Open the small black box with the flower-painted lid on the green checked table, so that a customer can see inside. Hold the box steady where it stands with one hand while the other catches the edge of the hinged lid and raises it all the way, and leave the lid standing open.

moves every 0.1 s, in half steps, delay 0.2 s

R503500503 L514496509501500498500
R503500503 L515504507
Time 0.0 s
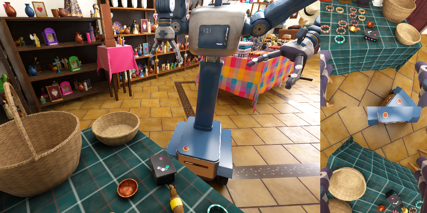C528 R507542458500600500594500466126t500425646i512574647m488574647e534427516 L595539386422557475456479588126t500575645i512426647m488426647e685457455

R503508503e479522462 L514508509e458496473
R502520504e481534464 L514518509e463512475
R503530503e481546464 L514528509e462524477
R503538503e479552462 L514536509e462530474
R503546503e480556458 L512546507e462534471
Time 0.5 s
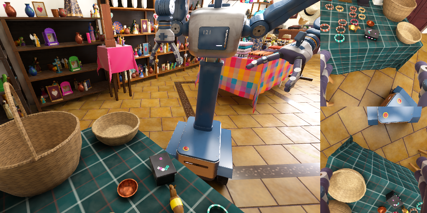C528 R507545458500600501594500466126t500425646i512574647m488574647e534429515 L595543386423558475456479587126t500575645i512426647m488426647e684459454

R503554503e478558454 L512552507e460538470
R502548501e480558458 L512546507e462536471
R502542501e481556464 L512540507e463534475
R502542504e481556464 L514542509e463536475
R502542504e482556465 L514540509e465536476
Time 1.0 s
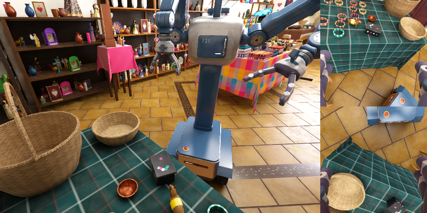C528 R507558458500600501594500466126t500425646i512574647m488574647e533440514 L595556386423558476456479587126t500575645i512426647m488426647e684470453

R503542503e482556465 L512540507e465536476
R503542503e482556465 L511540506e463536475
R503542503e482556465 L512542507e463536475
R503542503e481556464 L512540507e465536476
R503544503e481556464 L512540507e465536476
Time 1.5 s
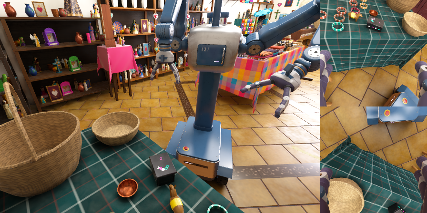C528 R507568458500600501594500466126t500425646i512574647m488574647e533452514 L595566386423558475456478587126t500575645i512426647m488426647e683482453

R503544503e482556465 L511540506500500500500e465536476
R503542503e481556466 L511542506e465536476
R502538501e483554468 L512538507e467534478
R500540503e481554466 L512538507e467534478
R502542504e483554468 L512538507e467534478
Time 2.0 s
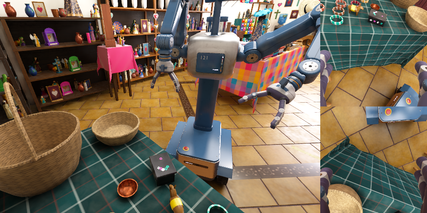C528 R507581458500600501594500466126t500425646i512574647m488574647e533464514 L595579386422558475456479587126t500575645i512426647m488426647e683494453

R503542503e484556466 L511540506e465536476
R503540503e485554467 L511538506e467534478
R503538503e484552469 L511536506e467532478
R503532503e484550472 L509530508e468532482
R502522501e486544476 L509522508e469526485
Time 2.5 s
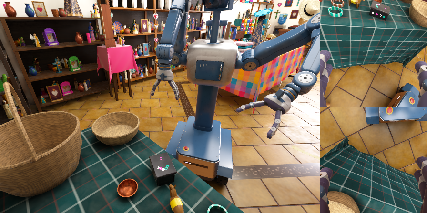C528 R507591458500600501594500466126t500425646i512574647m488574647e533475514 L595589386422558475456479587126t500575645i512426647m488426647e683505453

R502510501e483530473 L511510506e470512483
hold
R502500504
hold
hold
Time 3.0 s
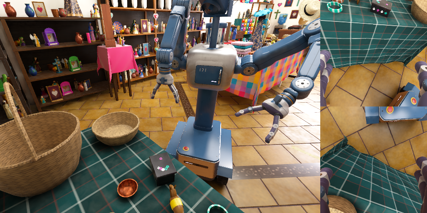C528 R507596458500600500594500466126t500425646i512574647m488574647e533482515 L595595386422558475456479587126t500575645i512426647m488426647e683511454

hold
R494500495497500503500t500511500i500488500m500488500 L503496503504498501500t500488500i500512500m500512500
R484502485496498507500t500512500 L493496499506494502500
R471504469493498512500t500511500i500489500m500489500 L475498490510488503500t500489500i500511500m500511500
R458506453488496518500t500508499i500490499m500490499 L458500481516484506500t500493499i500510499m500510499
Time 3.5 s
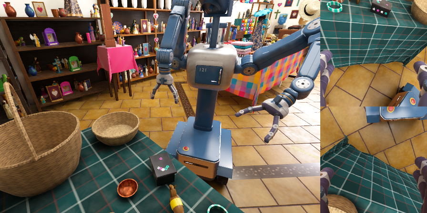C528 R506597457499600500594501466120t500430646i512568647m488568647e533482515 L594595386422558476456477587120t500569646i512432647m488432647e682511453

R448506437482496522500t500507500i500490500m500490500 L443498472524480509500t500493500i500511500m500511500
R441506423478494523500t500506500i500496500m500496500 L430494463528474513500t500494500i500511500m500511500
R442504413475492524500t500506500i500496500m500496500 L419492460531470515500t500494500i500512500m500512500
R445502409473492524500t500498500i500497500m500497500 L413490457531468515500t500493500i500511500m500511500
R454498405469490521500t500508501i500488500m500488500 L412488459534466515500t500493500i500505500m500505500
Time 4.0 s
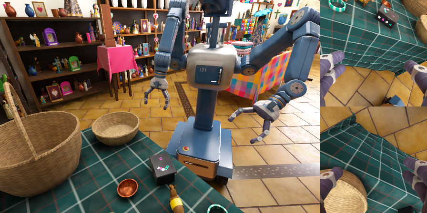C528 R493599441482597486594513469095t500443646i512555647m488555647e528484508 L580594378423558473444459572092t500557646i512448647m488448647e657502447

R461498403469488519500t500502500i500498500m500498500 L414488460536466516500t500492500i500504500m500504500
R469498402469484513500t500506500i500497500m500497500 L416490460534466518500t500491500
R476500400468482510500t500500499i500504500m500504500 L416492460534466518500t500496500i500507500m500507500
R488504405469480506500 L421494464534466515500i500501500m500501500
R498510411469478503500 L429496467533468514500t500498500
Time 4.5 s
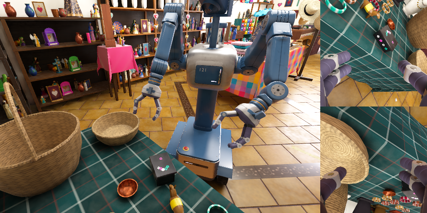C528 R483599418471588463595520474084t500448646i512549647m488549647e522490498 L559592368424557469435436541074t500548646i512457647m488457647e625502444

R514512411467472496500 L430500469534468515500t500490499i500506499m500506499
R528516406466466491500 L430504469536466516500t500498500i500499500m500499500
R541520412470464486500 L433512471534466515500
R554526425475460480500 L435518475531468515500
R557528446479462478500 L446520481528472513500
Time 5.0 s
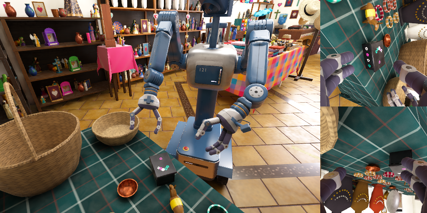C528 R484600391483574435599514491086t500448646i512551647m488551647e514499487 L540593358426558465439421499061t500540645i512462646m488462646e607510443

R552528468487468479500 L459520487522478511500
R541522482493474484500 L472516493516484508500
R526516493496484489500 L486510499509490505500
R514508501497492495500 L495504503505494504500
hold
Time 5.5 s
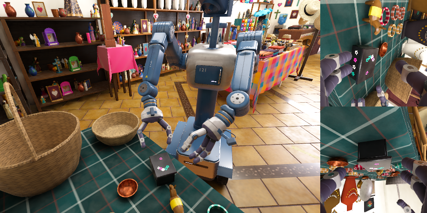C528 R497607376516564425598498519087t500448646i512551647m488551647e508510477 L526598352428559463450420467068t500543646i512458647m488458647e599520440

L504500508500500500500
hold
hold
hold
hold
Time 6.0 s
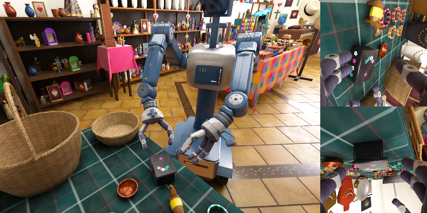C528 R498608376520563425597496523087t500448646i512551647m488551647e507512476 L525599351429560462452420464068t500543646i512458647m488458647e598522440

R503498505 L502498510
R504498508 L502496510
hold
L502498510
hold
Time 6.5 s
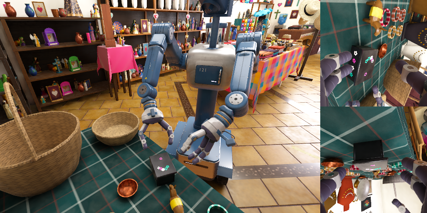C528 R498608376520563425597496523087t500448646i512551647m488551647e507512477 L525598351429559462452420464068t500543646i512458647m488458647e598521440

hold
R503504503 L501502508
R503514500 L500504510
R504530493 L497510510
R506540487500498500500 L494514508
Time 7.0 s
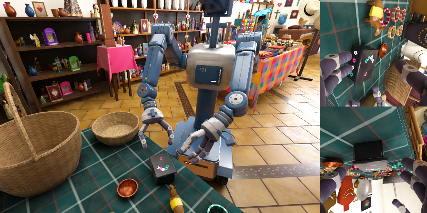C528 R498608376520563425597496523087t500448646i512551647m488551647e507512477 L525599351429559462452420464068t500543646i512458647m488458647e598521440

R505544478 L489518507
R506542474 L486522507
R506534474 L482526509499500502500
R505522478t500508500i500495500m500495500 L481528508
R504510483t500514500i500489500m500489500 L482526509
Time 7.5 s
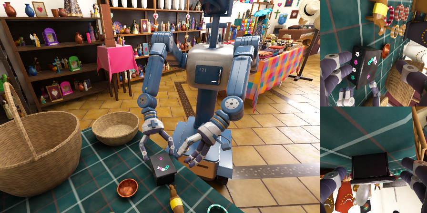C528 R499619369521563425597496524087t500448646i512551647m488551647e507521470 L522604351429560462452420464068t500543646i512458647m488458647e596525439

R505504488i500489500m500489500 L482522509
R504500498i500490500m500490500 L487516510
Rt500491500i500495500m500495500 L490514510
Rt500492500i500499500m500499500 L495508509
Rt500498500i500498499m500497499 L498504509
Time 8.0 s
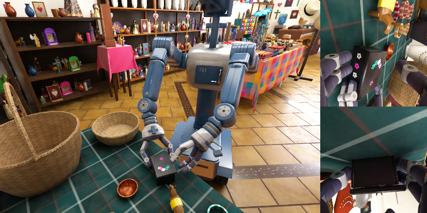C528 R499621365521563425597496524063t500460646i512540647m488541647e507526467 L517610351429559462452420464068t500543646i512458647m488458647e593532437

Rt500512499i500490499m500489499
Rt500514499i500489499
Rt500512499m500490499
Rt500512499i500491499m500489499
hold
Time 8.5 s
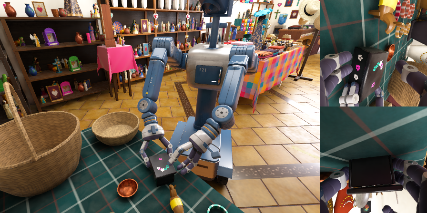C528 R499621365521563425597496523061t500458646i512535646m488536647e507526467 L516611350429559462452420465068t500543646i512458647m488458647e593534437

L500500510
Rt500511499i500493499 L494502508
Rt500510499m500491499 L485502506499500502500
L481500505
Rt500509499i500494499 L485494506
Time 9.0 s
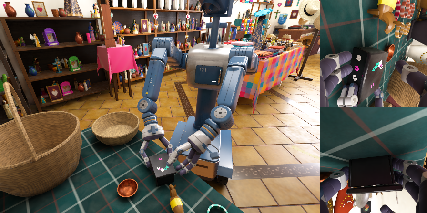C528 R499621365521563425597496523060t500458646i512534647m488536647e507526467 L514611350429559462452420465068t500543646i512458647m488458647e592535437

L494486508
R503498505500500500500m500492499 L501482511
L504480514
L507478514499500502500
L507478514
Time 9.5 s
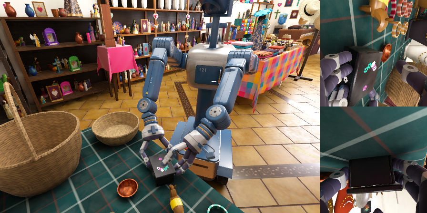C528 R499621365521563425597496523061t500457646i512534647m488536647e507526467 L511609348429559462453419465068t500543646i512458647m488458647e591538436

L505474512499500504500
L503472513498500506500
L498468512495500509500
L495464512494500511500
L492464509494502513500
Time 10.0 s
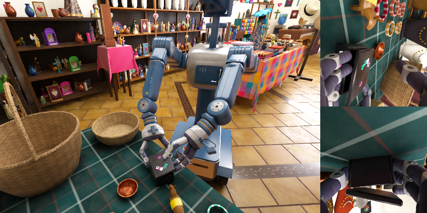C528 R499621365521563425597496523061t500457646i512534647m488536647e507526467 L510603348427556460455418466068t500543646i512458647m488458647e591534438

L486462507492502516500
L481464505489500520500
L473468504487500523500
L469474503488500524500
L469484503489502522500
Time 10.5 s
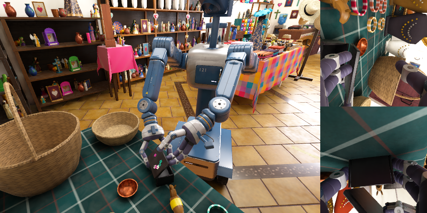C528 R499621365521563425597496523061t500457646i512534647m488536647e507526467 L505594347421543457467410472068t500543646i512458647m488458647e591532439

L472490503492502516500
L475496505493500512500
L482498509
L488502511499500504500
L497500513
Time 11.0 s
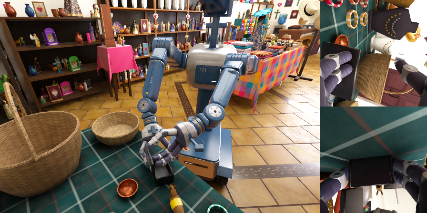C528 R499621365521563425597496523061t500457646i512534647m488536647e507526467 L496590344415527455480404480068t500543646i512458647m488458647e589541437

L501500514
hold
L509498518499500502500
hold
hold
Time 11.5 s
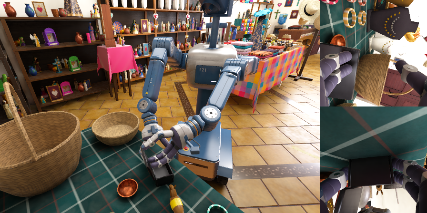C528 R499621365521563425597496523061t500457646i512534647m488535647e507526467 L494591343415526455481404479068t500543646i512458647m488458647e588548436

Rt500508499i500495499m500493499 L515496520500500500500
Rt500503500i500498500m500498500 L522492523501500498500t500506500i500493500m500494500
Rt500499500i500501500m500501500 L535484524501500496500t500518500i500482500m500481500
R504498508t500497500i500503500m500503500 L548476521504500493500t500529500i500471500m500470500
R504498514t500495500i500505500m500505500 L561468517506500487500t500524500i500479500m500479500
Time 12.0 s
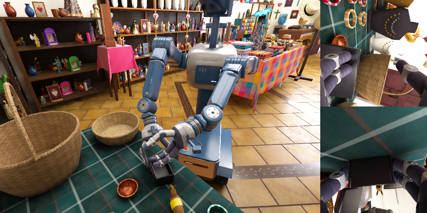C528 R499621365521563425597496523061t500457645i512534647m488536647e507526467 L495591344415527454481404479070t500544646i512457647m488457647e589545436

R503494521t500486500i500518500m500517500 L572460513510500482500i500487500m500487500
R502486530t500490500i500516500m500514500 L576454508511500480500t500507499i500493499m500494499
R501478537t500496500i500512500 L571456504511500480500t500504499
R503466541m500503499 L561462501511500480500t500502499
R501452542i500501500 L550470499508500484500
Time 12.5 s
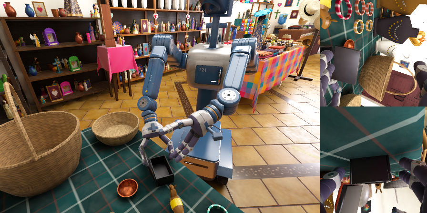C528 R499619368521563425597496523088t500445646i512550647m488550647e507524468 L512581344420541456469409473126t500574646i512428647m488428647e594527439

R498434540 L534480502505500488500i500499500m500499500
R497422539t500495500i500505500m500505500 L523488506504500493500
R491420542t500482500i500517500m500517500 L511494509
R486426545t500481500i500521500m500521500
R483440543t500485500
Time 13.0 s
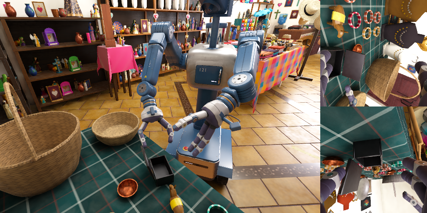C528 R498604377520563425597496523092t500445646i512554647m488554647e506510478 L521576342425552459459415468126t500575645i512426647m488426646e600520440

R485456537i500508499m500509499
R488470527t500496500m500503500
R493484518i500501500
R497492510
hold
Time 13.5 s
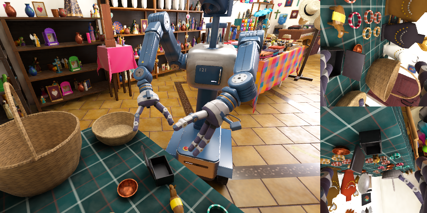C528 R494592386521563425597496523126t500426646i512573647m488574646e502500490 L521576342425552459459415468126t500575645i512426647m488426647e600520440

hold
hold
hold
hold
hold
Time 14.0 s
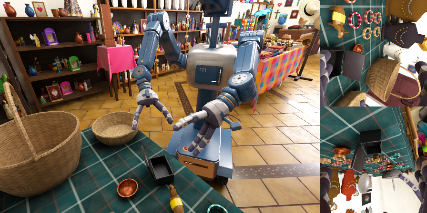C528 R493591386521563425597496523126t500425646i512574647m488574647e502499492 L521576342425552459459415468126t500575645i512426647m488426647e600520440

hold
hold
hold
hold
hold
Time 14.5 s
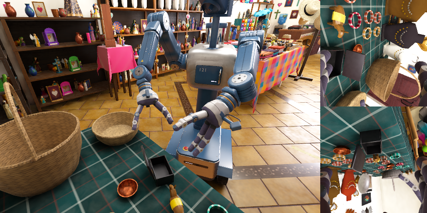C528 R493591386521563425597496523126t500425646i512574647m488574647e502499492 L521576342425552459459415468126t500575645i512426647m488426647e600520440

hold
hold
hold
hold
hold
